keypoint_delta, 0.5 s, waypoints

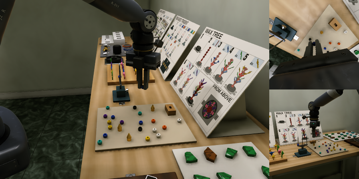R 26 315 702, 0 100 0, 89 0 -46, 12. Base. Camera 420, 0 43 90, 100 1 0

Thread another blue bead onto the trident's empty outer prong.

R422445577510501495489501506 B500500500
